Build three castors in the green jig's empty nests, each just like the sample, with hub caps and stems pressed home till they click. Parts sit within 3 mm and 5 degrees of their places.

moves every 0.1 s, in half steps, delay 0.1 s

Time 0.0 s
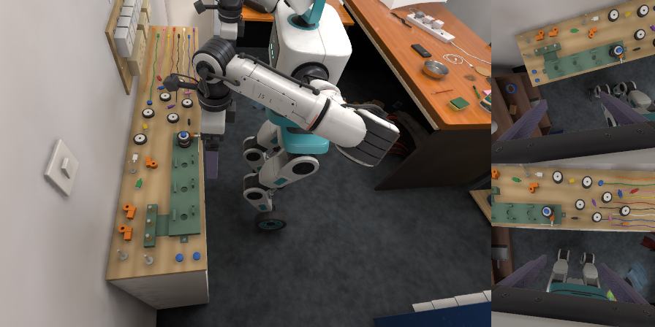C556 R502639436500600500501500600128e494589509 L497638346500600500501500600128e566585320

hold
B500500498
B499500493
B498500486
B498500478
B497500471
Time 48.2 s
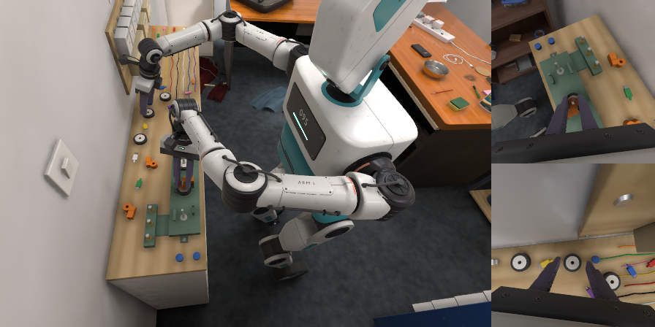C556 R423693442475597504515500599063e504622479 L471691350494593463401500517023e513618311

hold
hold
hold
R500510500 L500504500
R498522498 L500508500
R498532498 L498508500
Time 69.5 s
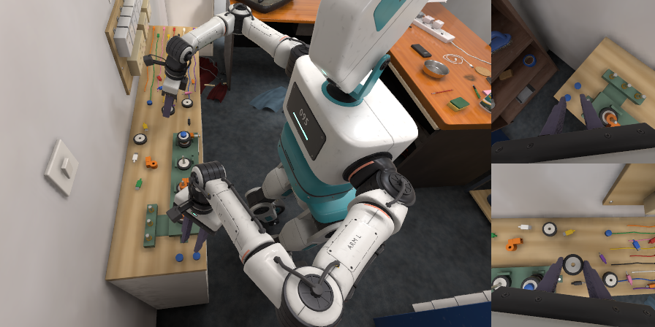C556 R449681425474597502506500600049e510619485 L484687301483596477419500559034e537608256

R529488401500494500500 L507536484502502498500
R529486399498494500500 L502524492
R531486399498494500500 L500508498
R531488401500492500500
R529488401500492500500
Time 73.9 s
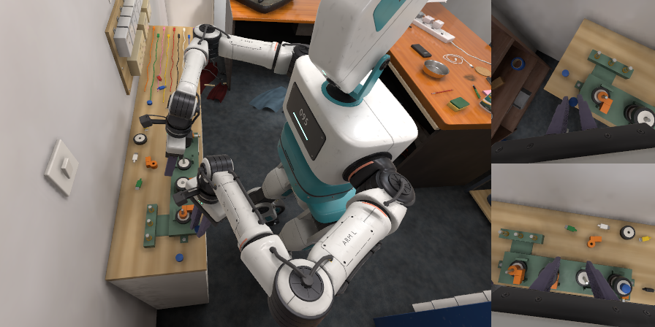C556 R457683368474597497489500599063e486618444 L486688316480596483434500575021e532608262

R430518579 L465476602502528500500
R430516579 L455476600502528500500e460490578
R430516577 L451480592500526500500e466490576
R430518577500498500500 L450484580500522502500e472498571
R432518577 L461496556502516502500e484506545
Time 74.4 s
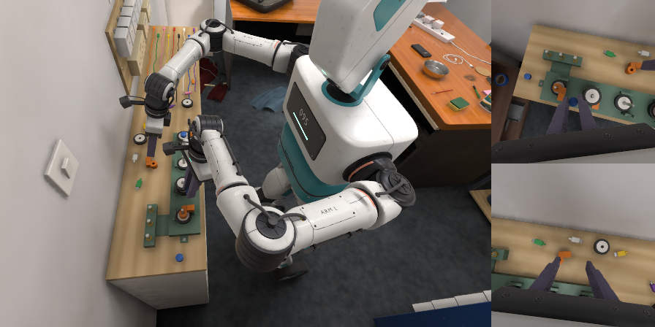C556 R438688389475597497489500599063e490620457 L476682343477597488456501590021e520606283

R434516573 L476506531502510502500
R449518558 L489506513
R468520536 L498502504500502500500
R485514517
L500500498
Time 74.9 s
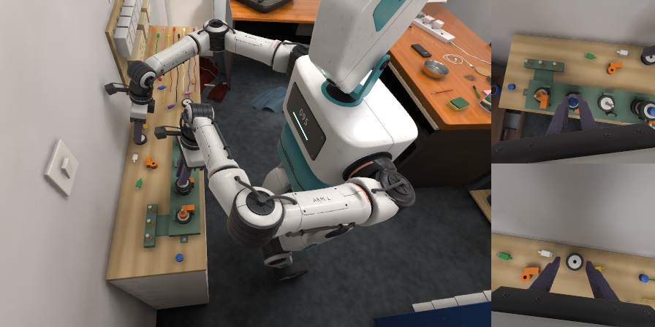C556 R423693406475597496488500599063e492623462 L471682352476597490464500593021e517607290

hold
hold
R500500500 L500504498
L500508498
L500512500
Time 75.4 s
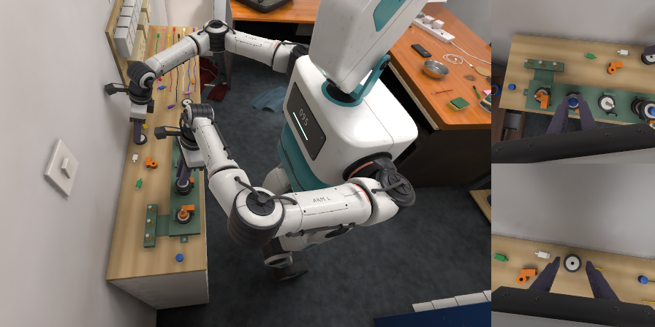C556 R422694406474597497488500599063e492623462 L471682352476597490464500593021e517608290

L500514500
L500516500
L500516498
L500518500
L498524498
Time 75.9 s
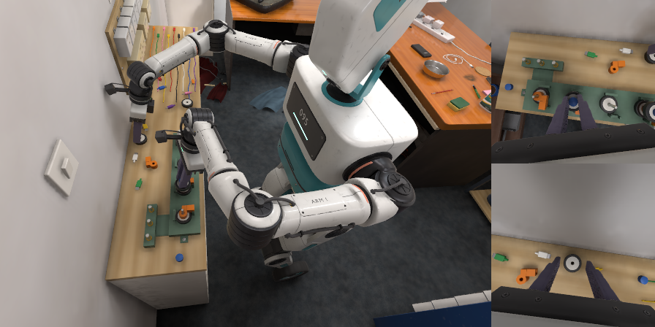C556 R423693406474597497488500599063e492623462 L471685352476597490463500593021e517609290

L500524498
hold
L502514498
L502506500
L502500500
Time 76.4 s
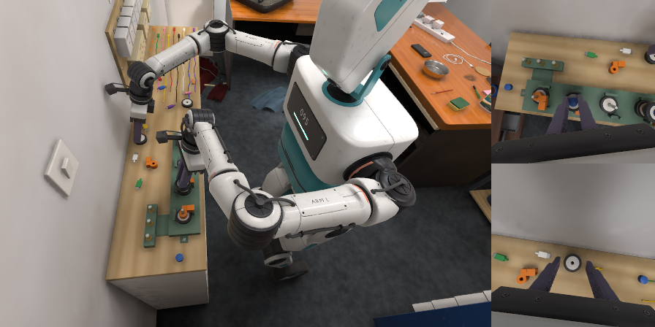C556 R423694406474597497488500599063e492623462 L470686352475596490463500593021e517610290

L502494500
L502492500
hold
hold
hold
R500512500 L500502500
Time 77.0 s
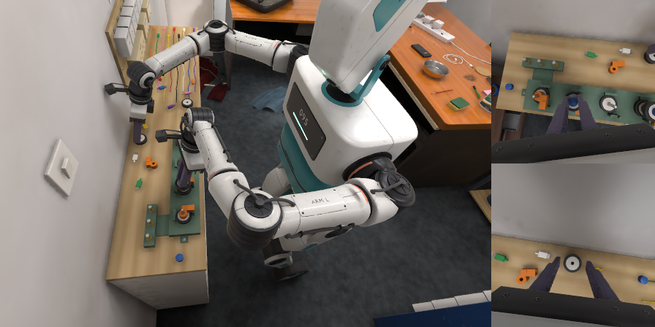C556 R422693406474597497488500599063e492623462 L471685352476597490463500593021e517609290

R502522500500502500500 L500506500500500500514
R502532500 L500506500
R500532498
R500526500
R500516500
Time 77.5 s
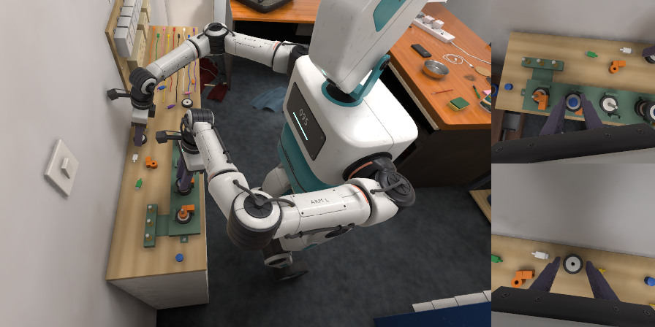C556 R423699406475597497489500599063e492626461 L471686352476597490463500593035e517610290

hold
hold
R500500500500500500460
R500500500500500500460
R500500500500500500460
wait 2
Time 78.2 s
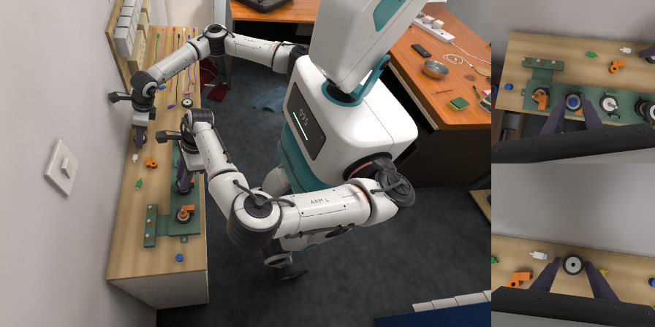C556 R423701406474597497489500599058e492627461 L471686352476597490463500593035e517610290

R500500500500500500460
R500500500500500500490
R500500500500500500490
R500500500500500500490
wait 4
R502474498 L500476496
R506450490 L501454486e509470486
R524444463500496500500 L500454454500504500500e518470459
R541456434500494500500 L500470422500510500500e530484427
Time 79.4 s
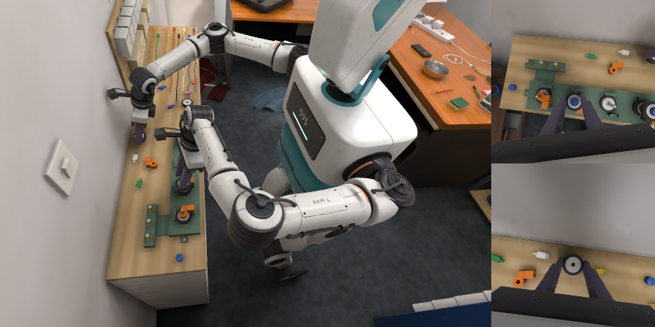C556 R423696406474597497489500599049e492624462 L471681350476597490463500593035e518607289

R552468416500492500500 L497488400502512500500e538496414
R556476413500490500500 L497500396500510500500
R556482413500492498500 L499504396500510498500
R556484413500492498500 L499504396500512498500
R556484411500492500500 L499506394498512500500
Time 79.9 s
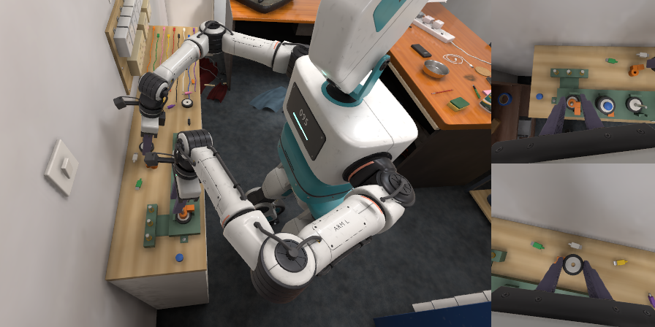C556 R437688384474597495482500598049e489621454 L470677325475597493473500596035e528606267

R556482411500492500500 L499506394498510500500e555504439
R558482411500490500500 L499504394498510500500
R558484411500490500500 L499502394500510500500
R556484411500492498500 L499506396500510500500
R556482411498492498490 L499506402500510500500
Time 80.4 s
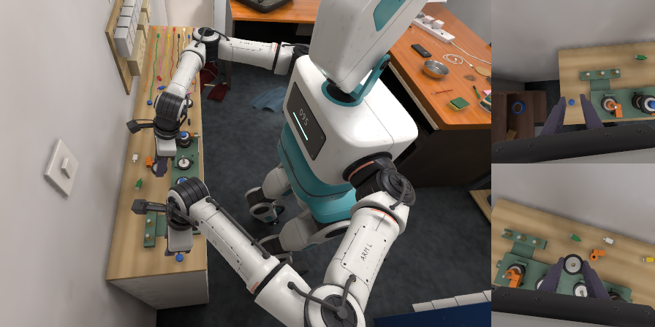C556 R452683360474596494474499597045e485619438 L470679296474597496483500599035e544609250

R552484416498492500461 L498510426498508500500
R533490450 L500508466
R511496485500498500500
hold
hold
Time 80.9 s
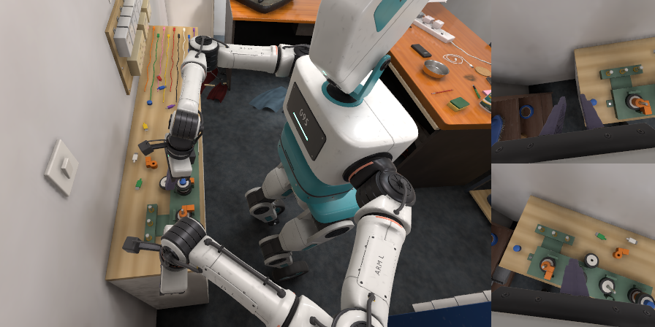C556 R463680344475597492469500595000e484617424 L470680281474597497489500599035e552612244

hold
R491508516505508488540 L500484494
R482516533509516476540 L501472488
R480520539509520472540 L499496488500502500500
R480518539509520472540 L498528492
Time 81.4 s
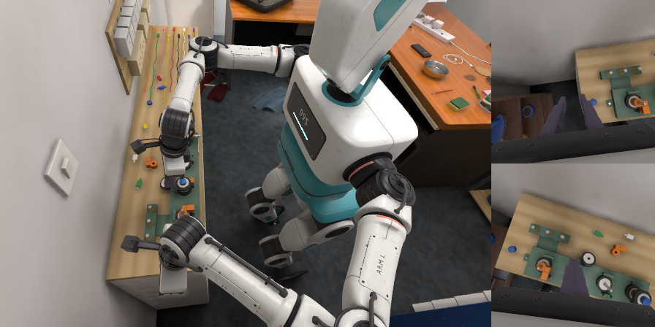C556 R461681347483599497475499597000e484618424 L470677280474597497489500599035e552611244

R480518539511520473540 L500528496
R482518535511520473537
R487520527509516480500 L500500500
R491520518505508488500
R498514508
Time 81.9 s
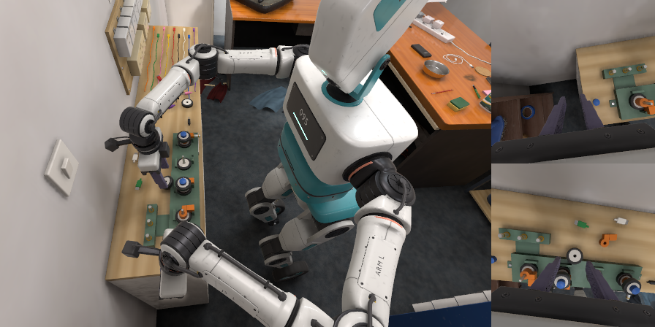C556 R456686357508599506492494599062e485621419 L470681279474597497490500599035e552613243

hold
R500500500500502500500
hold
hold
R498514500498502498500
